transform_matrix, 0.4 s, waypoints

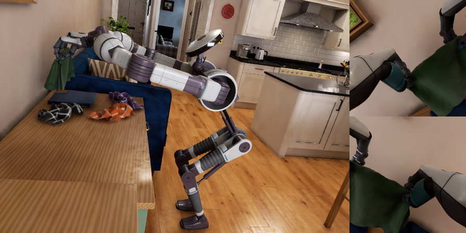R 1007 -279 1134, 53 6 -84, 84 8 54, 0, tips 25 43 153, 34 65 153, 11 62 155. L 1005 -77 1124, 52 -6 -85, -85 10 -52, 2, tips 23 -40 153, 30 -63 155, 7 -62 154. Base. Camera 618 1566 1436, -20 -91 -35, -98 16 15
right matrix: -0.097 0.840 0.534 1.007 0.995 0.080 0.056 -0.279 0.005 0.537 -0.844 1.134; gripper: 0.000; thumb: 0.025 0.043 0.153; index: 0.034 0.065 0.153; middle: 0.011 0.062 0.155
left matrix: -0.114 -0.847 0.520 1.005 -0.994 0.099 -0.056 -0.077 -0.004 -0.523 -0.853 1.124; gripper: 0.002; thumb: 0.023 -0.040 0.153; index: 0.030 -0.063 0.155; middle: 0.007 -0.062 0.154
base: 0.000 0.000 0.000

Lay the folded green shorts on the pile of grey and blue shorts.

right matrix: -0.099 0.798 0.595 1.076 0.995 0.077 0.062 -0.280 0.004 0.598 -0.801 1.091; thumb: 0.026 0.078 0.137; index: 0.029 0.047 0.144; middle: 0.007 0.048 0.148
left matrix: -0.113 -0.809 0.576 1.075 -0.994 0.091 -0.067 -0.077 0.002 -0.580 -0.814 1.080; gripper: 0.000; thumb: 0.026 -0.078 0.137; index: 0.028 -0.037 0.142; middle: 0.007 -0.051 0.148
